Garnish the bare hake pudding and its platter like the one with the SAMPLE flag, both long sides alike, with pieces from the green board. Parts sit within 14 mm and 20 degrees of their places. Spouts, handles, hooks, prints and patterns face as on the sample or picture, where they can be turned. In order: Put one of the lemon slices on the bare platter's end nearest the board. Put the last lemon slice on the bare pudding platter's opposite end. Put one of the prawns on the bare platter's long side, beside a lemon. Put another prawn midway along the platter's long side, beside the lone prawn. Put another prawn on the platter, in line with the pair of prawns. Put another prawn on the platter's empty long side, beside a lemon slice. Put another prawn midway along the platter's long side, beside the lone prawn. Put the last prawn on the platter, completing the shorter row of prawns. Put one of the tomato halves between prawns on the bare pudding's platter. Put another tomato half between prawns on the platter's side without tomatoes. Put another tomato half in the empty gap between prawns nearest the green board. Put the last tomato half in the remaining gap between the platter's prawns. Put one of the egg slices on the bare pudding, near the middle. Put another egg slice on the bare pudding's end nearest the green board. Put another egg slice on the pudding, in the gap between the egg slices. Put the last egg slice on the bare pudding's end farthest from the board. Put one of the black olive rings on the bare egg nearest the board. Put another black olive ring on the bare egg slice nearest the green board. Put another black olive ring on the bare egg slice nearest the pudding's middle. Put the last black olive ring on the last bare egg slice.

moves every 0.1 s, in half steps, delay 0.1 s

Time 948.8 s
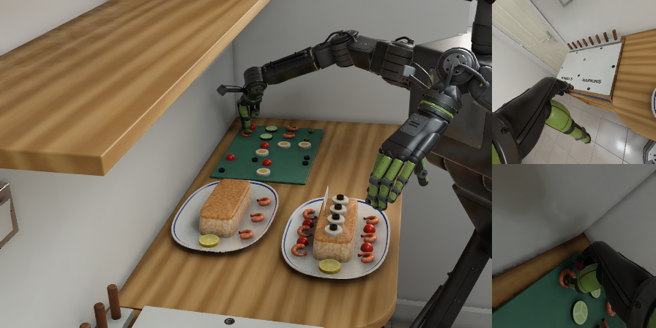C525 R493704755500600500476500597010t515529624i515565625m507544575r490540566l479539559e570629715 L565633505500600500585500553096t515512623i521394624m504394625r487393622l472396602e640611469

R501508498
R503508499
R503496499
hold
R500498500
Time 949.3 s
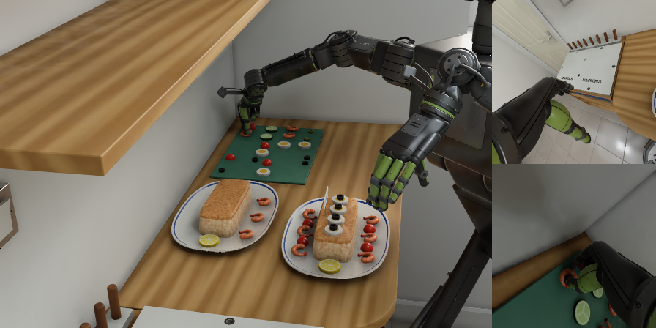C525 R493706754500600500477500597010t515529624i515565625m507544575r490540566l479539559e569629715 L565633504500600500585500553096t515512623i521394624m504394625r487393622l472396602e640611469

hold
hold
hold
R503500499t500505500i500495500
hold
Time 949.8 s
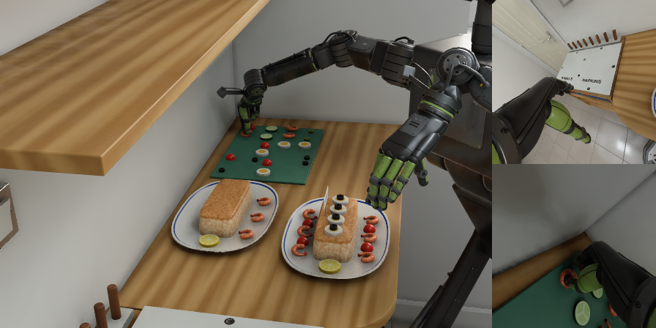C525 R492706755500600500477500597010t515529624i515564625m507544575r490540566l479539559e569629715 L565633505500600500585500553096t515512623i521394624m504394625r487393622l472396602e640611469

R503502499i500494500
Rt500505500i501494500
Ri501493500
Rt500501500i501496499
Rt500504498i501494497m500500498r500500498l500501499
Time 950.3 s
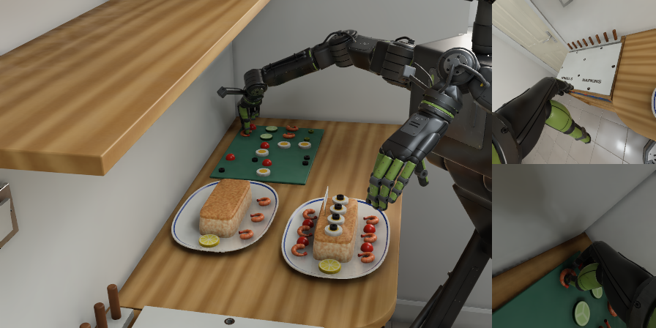C525 R492706755499600501477499597003t515534625i515560627m507544575r490540566l479539559e569629715 L565633505500600500585500553096t515512623i521394624m504394625r487393622l472396602e640611469

Rm500500497r500500497l501500498
Rt500507498i501492498l501500497
R503500499t501507499m500500497r500500497l500500497
R503490499
R501476496m500500497r500501498
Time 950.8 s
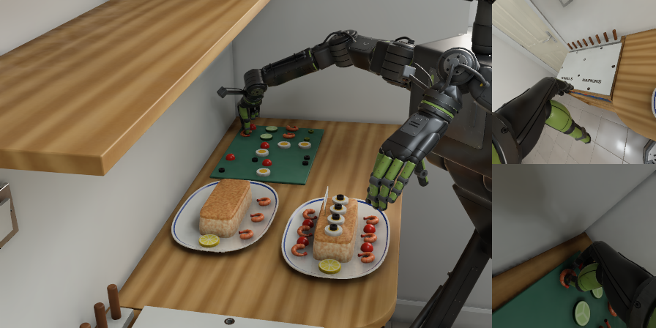C525 R493706755500600500477500597002t515534625i516558626m507544571r490540562l479539556e569629715 L565633505500600500585500553096t515512623i521394624m504394625r487393622l472396602e640611469

R498460484502500501500
R495450468
R489452440500496500500
R482460414500494500500
R480468402500494500500
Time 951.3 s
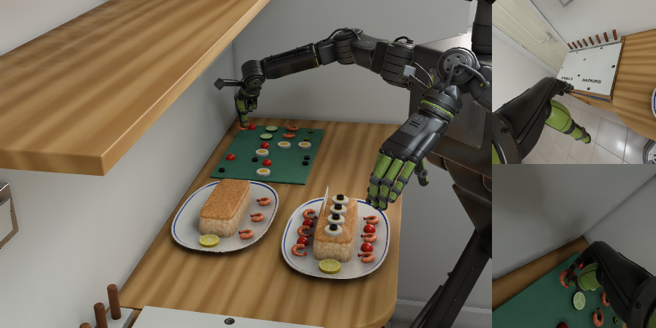C525 R490695745499600501475499597002t515534625i516558626m507544569r490541561l478539556e572628716 L565633505500600500585500553096t515512623i521394624m504394625r487393622l472396602e640611469

R477470399500494500500
R477474399500494500500e469496490
R479478400498494499500e468500488
R480480398498494499500
R478482397500494500500
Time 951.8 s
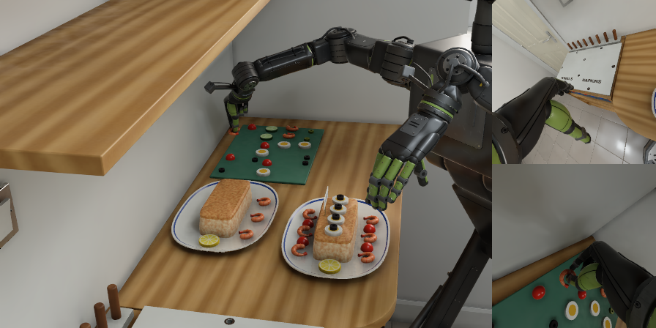C525 R484689718499600501470499595002t515534625i516558626m507544569r490541561l478539556e566627714 L564633505500600500585500553096t515512623i521394624m504394625r487393622l472396602e640611469

R480488398501494498500
R478488397
R478490397498496499500
R478492397498494499500
R480494398500494500500
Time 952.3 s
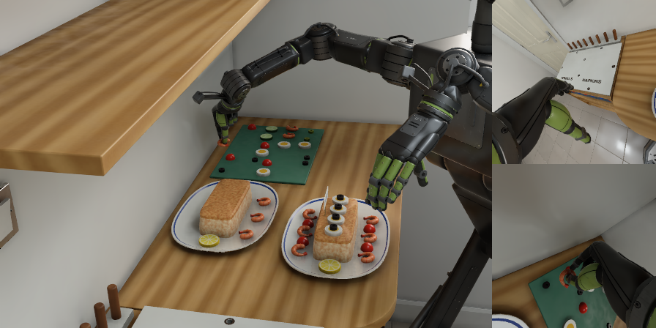C525 R477686691500600501465499594002t515534625i516558626m507544569r490541561l478539556e551621707 L564633505500600500585500553096t515512623i521394624m504394625r487393622l472396602e640611469

R480496398500494500500
R480498398500494500500
R479498400500494500500
R480496398497494501500
R480498398497494501500
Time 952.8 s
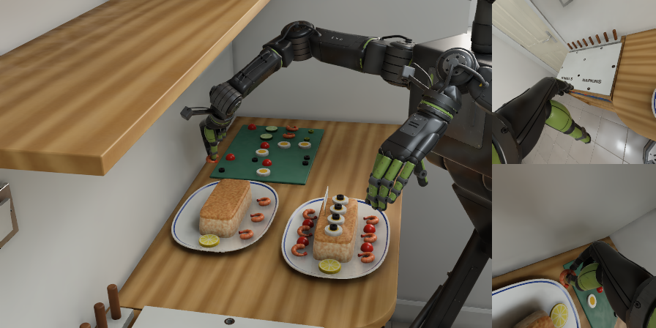C525 R470686663500600501460499592002t515534625i516558626m507544569r490541561l478539556e534616692 L564633505500600500585500553096t515512623i521394624m504394625r487393622l472396602e640611469

R480498398500494500500e449490420
R478498397500494500500e453490415
R478496397500494500500e460490414
R480498398500494500500
R479500400499494502500
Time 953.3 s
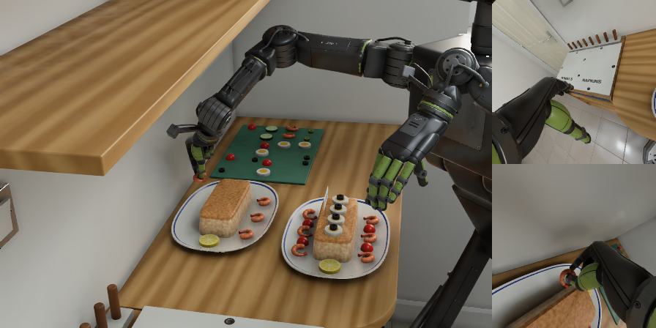C525 R463686635500600501455499589002t515534625i516558626m507544569r490541561l478539556e521614671 L564633505500600500585500553096t515512623i521394624m504394625r487393622l472396602e640611469

R479504400497494501500
R482506409500494500500
R487508424500494500500
R490508443
R494506461
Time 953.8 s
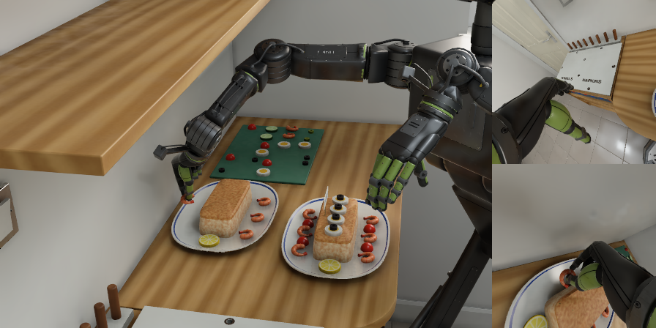C525 R458688611500600501450499587002t515534625i516558626m507544569r490541561l478539556e515616648 L564633504500600500585500553096t515512623i521394624m504394625r487393622l472396602e640611469

R496502481
hold
hold
R502496501
R502500501
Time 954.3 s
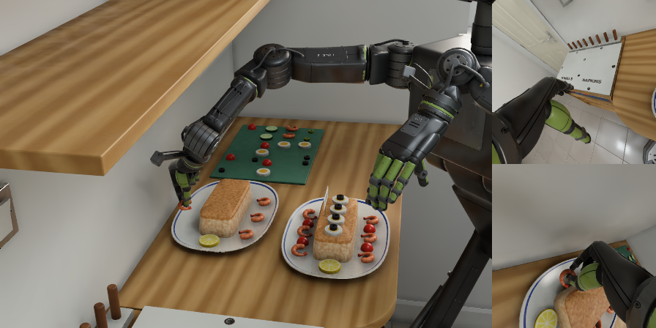C525 R457689607500600501450499587002t515534625i516558626m507544569r490541561l478539556e515618643 L565633504500600500585500553096t515512623i521394624m504394625r487393622l472396602e640611469

R502520505
R503542510500502500500e499520491
R503556508e501522486
R503558503
R501544503
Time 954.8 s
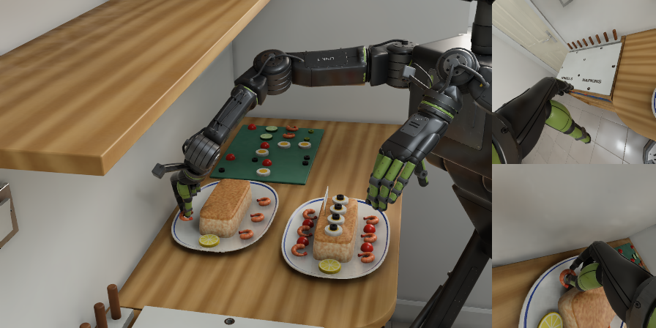C525 R457698608500600501451499587002t515534625i516558626m507544569r490541561l478539556e515621641 L565633504500600500585500553096t515512623i521394624m504394625r487393622l472396602e640611469

R504528501
R502510501
R502506501
hold
hold
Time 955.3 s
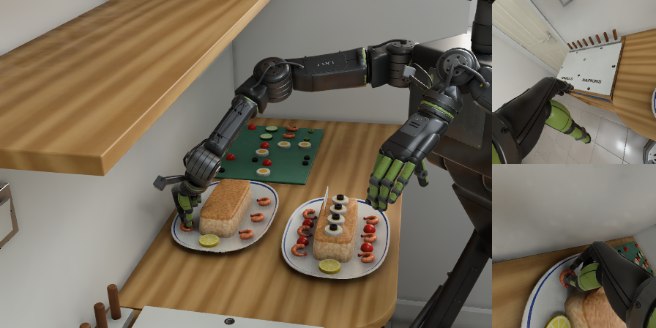C525 R457705608500600501451499587002t515534625i516558626m507544569r490541561l478539556e515626639 L565633504500600500585500553096t515512623i521394624m504394625r487393622l472396602e640611469

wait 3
R503498503
hold
R503496503
hold
hold
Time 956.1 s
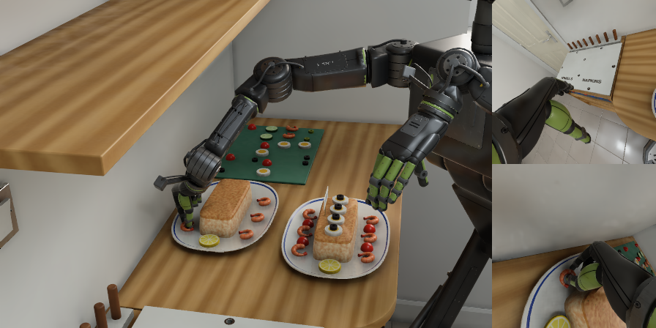C525 R457705609500600501451499587002t515534625i516558626m507544569r490541561l478539556e515626640 L565633504500600500585500553096t515512623i521394624m504394625r487393622l472396602e640611469

R502498501t501506499i500495499l500501499
Rt500502500i500498500l500501500
Rt500499500i500501500l500499500
Rt500496500i500503500l500499501
Rt500495499i500505499
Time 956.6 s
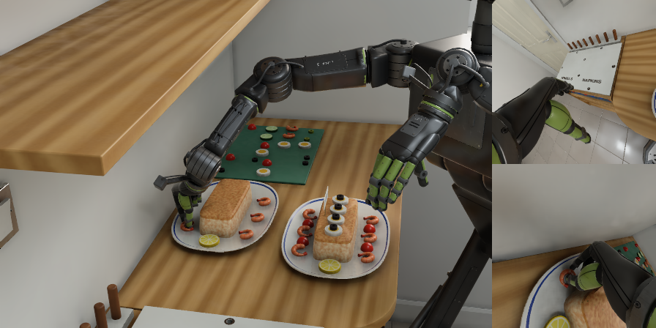C525 R457705609500600501451499587003t515534625i515559627m507544569r490541561l478540555e515626640 L565633504500600500585500553096t515512623i521394624m504394625r487393622l472396602e640611469

Rt500494499i499506499m500500502r500500502l501500502
Rt500497499i499504499m500499503r500499503
Rt500499500m500499504r500499504
R502494501t500501500i500499500r500500502l500500502
R502480501i500499500m499500502r500500502
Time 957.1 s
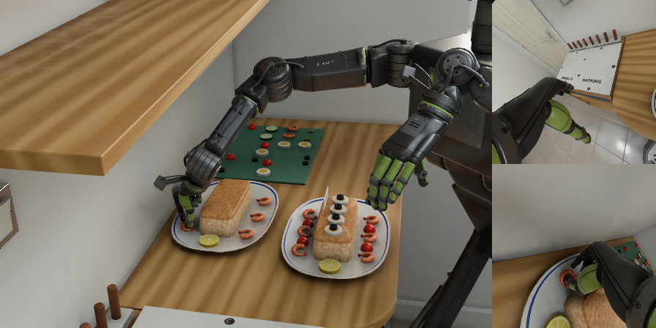C525 R457705609500600501451499587011t515528624i515565625m507543572r490540564l479539557e515626640 L565633504500600500585500553096t515512623i521394624m504394625r487393622l472396602e640611469

R501460503m499501502
R505440510500494500500
R513428522501488498500
R527442553503480497500
R537466581504472495500e518464603
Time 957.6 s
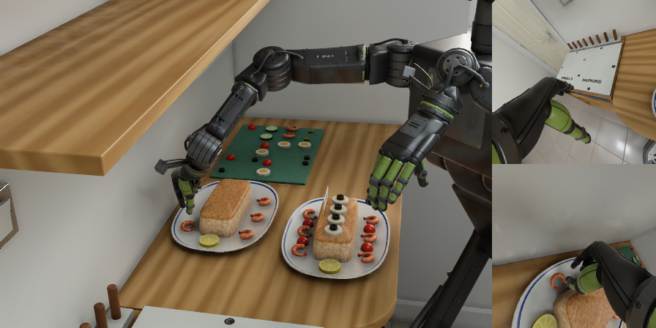C525 R458693611500600501447499585010t515529624i515564625m506544574r490540565l478539559e515619647 L565633504500600500585500553096t515512623i521394624m504394625r487393622l472396602e640611469

R544486596505468493500
R547492600505468493500
R548492598504468495500
R549496596504468495500
R547496595504468495500
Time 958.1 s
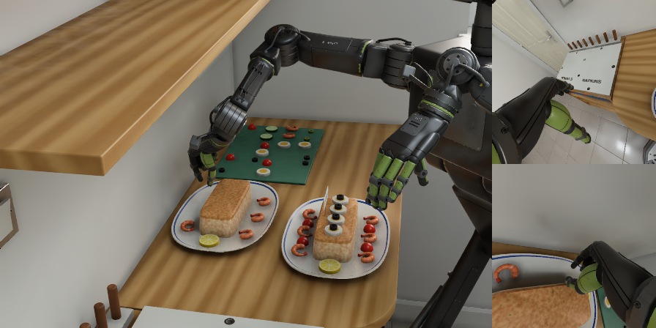C525 R470689635504600506425499567010t515529624i515564625m506544574r490540566l478539559e524614678 L565633505500600500585500553096t515512623i521394624m504394625r487393622l472396602e640611470

R547496595506468496500
R549494596506468496500
R549494596506468496500e603530589
R548496598506470496500e610530577
R548498598506470496500e618532565
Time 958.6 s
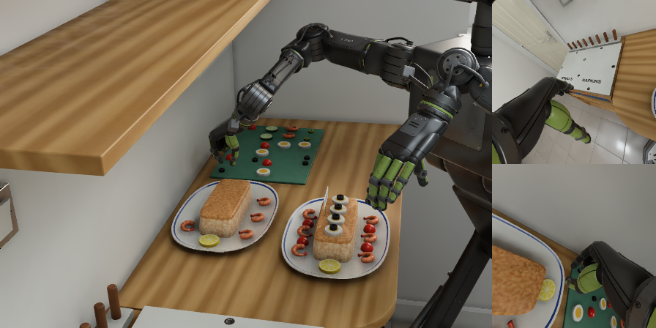C525 R482688662504599512409499541010t515529624i515564625m506544574r490540566l478539559e549621705 L565633505500600500585500553096t515512623i521394624m504394625r487393622l472396602e640611469

R550498597507468498500
R550496597507466498500
R550496597507468498500
R549496596505468498500e615502519
R549498596505468498500e608496510
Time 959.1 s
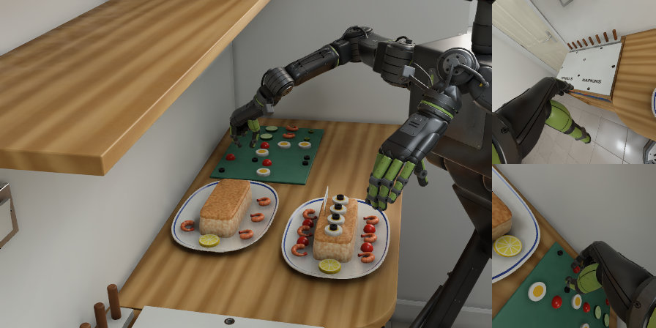C525 R495688688502598519401499513010t515529624i515564625m506544574r490540566l478539559e582627718 L565633505500600500585500553096t515512623i521394624m504394625r487393622l472396602e640611469

R549498596506468500500
R549498596506468500500
R549498594506468500500e568460496
R546496591506468500500e554464493 Le500502500
R545496588506468502500e537462493 Le500500500
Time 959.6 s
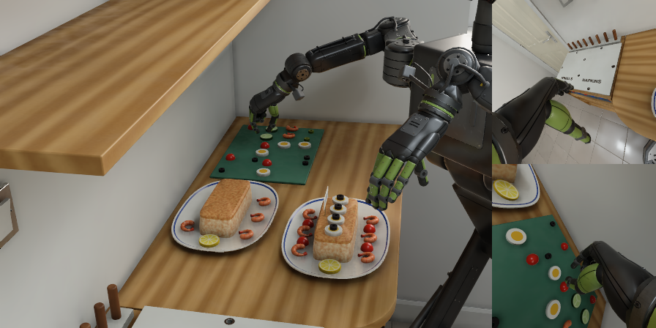C525 R508688715496597524401500483010t515529624i515564625m506544574r490540566l478539559e606621719 L565633505500600500585500553096t515512623i521394624m504394625r487393622l472396602e640611469

R543496589506470502500
R543500589507470503500
R542510585506468502500
R544524586506468502500
R540534580506468502500
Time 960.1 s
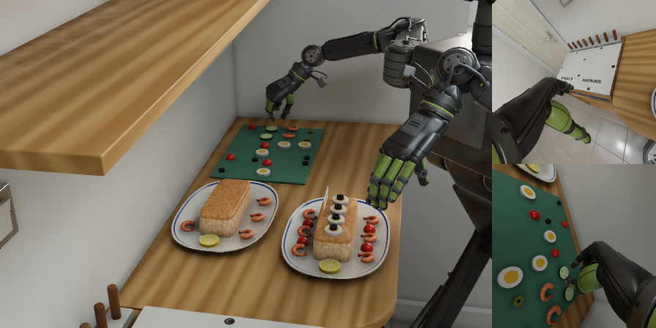C525 R520689739487595527410500457010t515529624i515564625m506544574r490540566l478539559e616624716 L565633505500600500585500553096t515512623i521394624m504394625r487393622l472396602e640611469

R534542567506472502500
R526538549506478502500
R517530533504484501500
R511518517502490501500
R504506506
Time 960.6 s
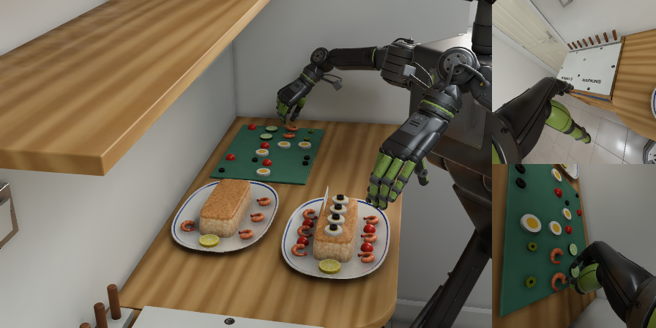C525 R528699756478594526422499437010t515529624i515564625m506544574r490540566l478539559e612639715 L565633505500600500585500553096t515512623i521394624m504394625r487393622l472396602e640611469

hold
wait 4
R499498497
hold
R500496496
hold
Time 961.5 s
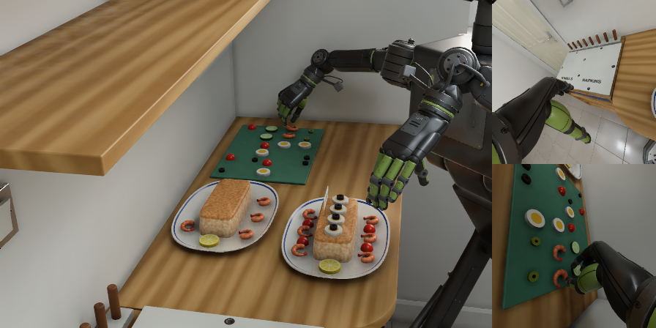C525 R528700757478594526423499436010t515529624i515564625m506544574r490540566l478539559e611640715 L565633505500600500585500553096t515512623i521394624m504394625r487393622l472396602e640611469

hold
R500500500
R500504500500504500500
R498506499500508500500
R500508500500512500500
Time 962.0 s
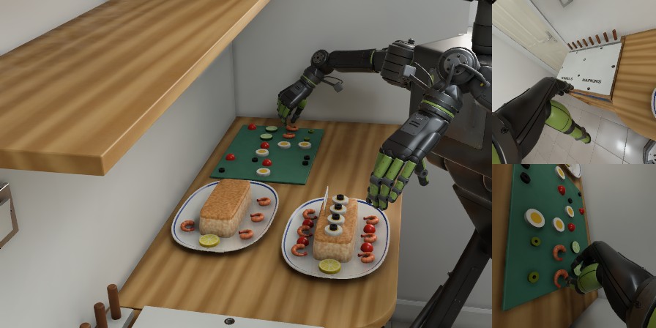C525 R528701757478594526422499438010t515529624i515564625m506544574r490540566l478539559e611640715 L565633505500600500585500553096t515512623i521394624m504394625r487393622l472396602e640611469

R500508500
R501508498
R501510498
R501510498
R501508498
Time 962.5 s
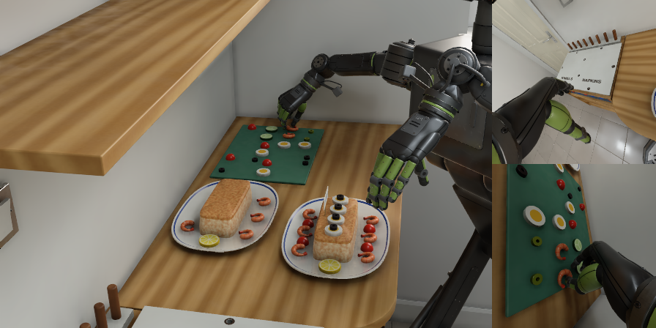C525 R528704757479594527419499441010t515529624i515564625m506544574r490540566l478539559e612641715 L565633505500600500585500553096t515512623i521394624m504394625r487393622l472396602e640611469

R501508498
R501508498
R501508498
R501498498
hold
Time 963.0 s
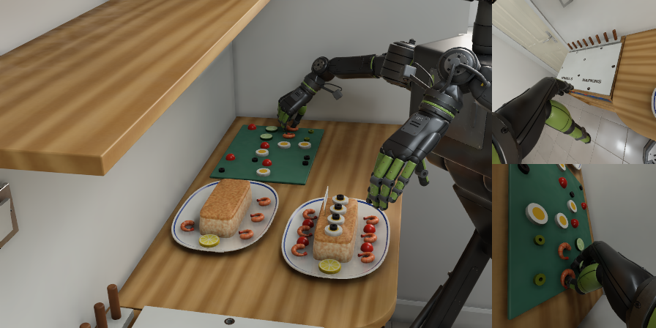C525 R528706757479594527419499441010t515529624i515564625m506544574r490540566l478539559e611643714 L565633505500600500585500553096t515512623i521394624m504394625r487393622l472396602e640611469

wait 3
Ri500501500
Rt500503500i500497500
Rt500505500i500496500
R501500498
R501502498t500504500i501495500
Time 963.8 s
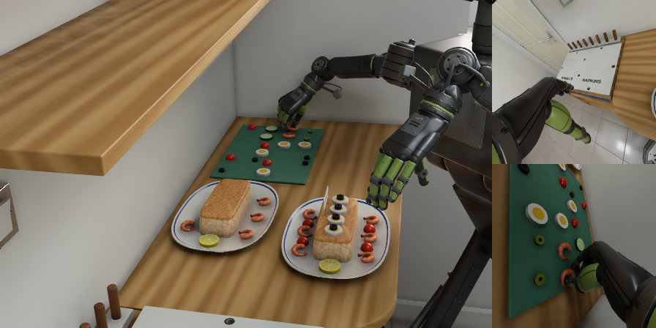C525 R528706757479594527419499441006t515532624i515562626m506544574r490540566l478539559e611643714 L565633505500600500585500553096t515512623i521394624m504394625r487393622l472396602e640611469

Rt500504500i501495500
Rt500502500i501494500
Rt501503499i501496498m500500499
Rt501504499i501495498m500500497r500501498l501500498
Rt501507498i501493498r500500497
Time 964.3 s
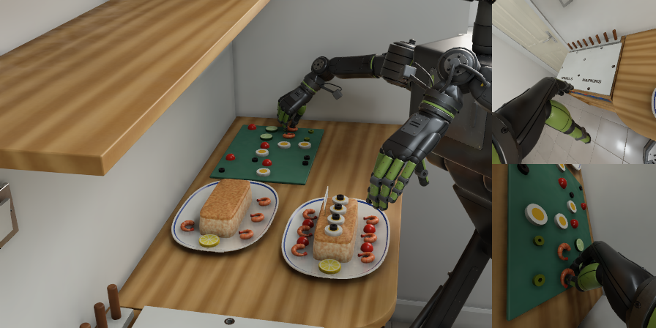C525 R528706757479594527419499441003t515534625i516560626m506544574r490540565l478539559e611643714 L565633505500600500585500553096t515512623i521394624m504394625r487393622l472396602e640611469

Rm500500497l501500497
Rt500506499m500500497r500500497l500501498
R502492501
R500480500503502499500
R494462489503506499500
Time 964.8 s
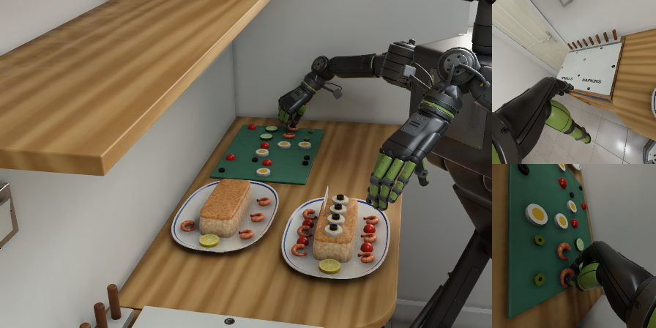C525 R528705757479594527419499441002t515534625i516559626m506544570r490540561l479540556e611642714 L565633505500600500585500553096t515512623i521394624m504394625r487393622l472396602e640611469

R487450472501512498500
R474450445500522500500
R459458422502530501500
R457468417502532501500
R461476425499528502500
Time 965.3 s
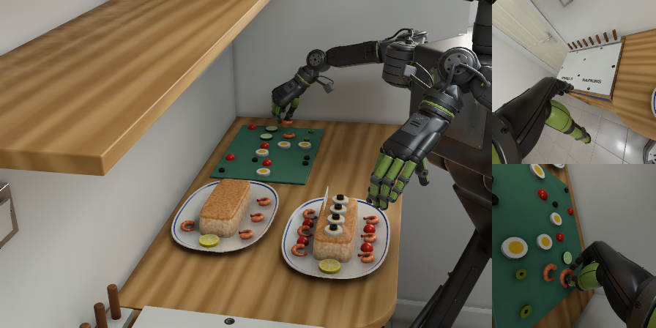C525 R522694745486594532410501457002t515534625i516559626m506544569r490541561l479540556e617631716 L565633505500600500585500553096t515512623i521394624m504394625r487393622l472396602e640611469

R465480431497526501500
R467482429497526501500e467450507
R466484427499526502500e474494505
R462484425499526502500e476530506
R457484417500530500500e458548507 Le500502500
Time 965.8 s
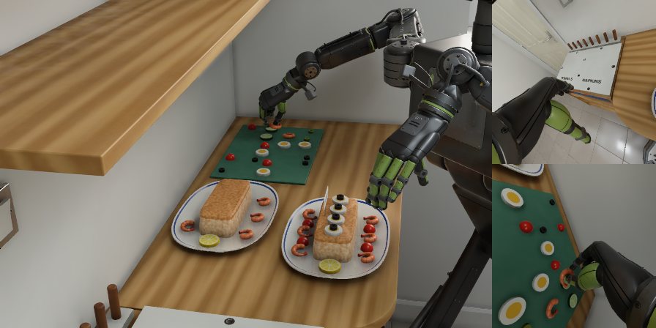C525 R512689726493594534402500479002t515534625i516559626m506544569r490541561l479540556e610616718 L565633505500600500585500553096t515512623i521394624m504394625r487393622l472396602e640611469

R452484408502536501500e433548506
R447486404502538501500e412540505
R447490404501538503500
R450492403501538503500
R450494401502536501500
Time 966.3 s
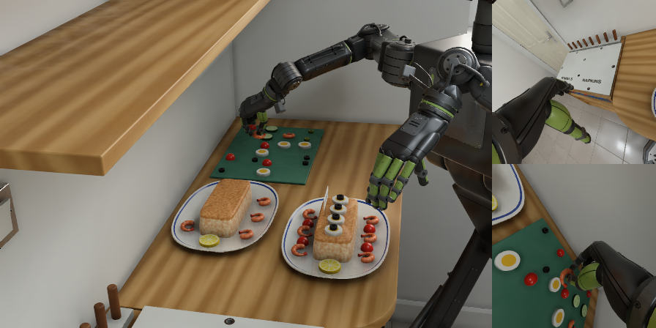C525 R499687701504594534401499512002t515534625i516559626m506544569r490541561l479540556e591626719 L565633505500600500585500553096t515512623i521394624m504394625r487393622l472396602e640611469

R450496401500536500500
R452498402500536500500
R452498402500536500500
R452498402500536500500
R452498402500536500500
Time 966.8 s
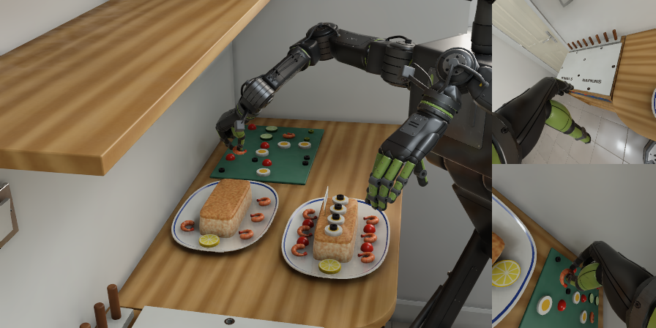C525 R485686675515594531410500544002t515534625i516559626m506544569r490541561l479540556e553622708 L564633505500600500585500553096t515512623i521394624m504394625r487393622l472396602e640611469

R452498402502536501500
R451498404501536503500
R451498404499536502500e422484380
R452500402499536502500e432488371
R453502405501534503500e447500370
